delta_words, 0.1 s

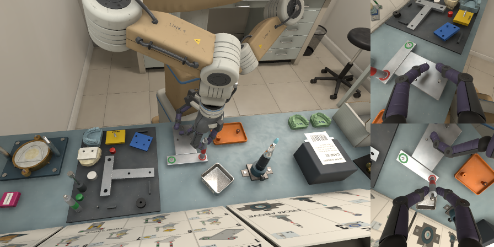R 77 537 362, 0 100 1, 75 -1 66, 10, tips 0 -13 146, 0 13 146. L 3 590 454, -59 67 -45, -61 0 80, 12, tips 0 15 146, 0 -14 147. Base. Camera 630, 3 78 63, 100 -4 0

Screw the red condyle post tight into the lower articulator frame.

R left 1 up 1 away 1 cw 28 close 10t500513494i500481491 L right 0i500499500 B500500500
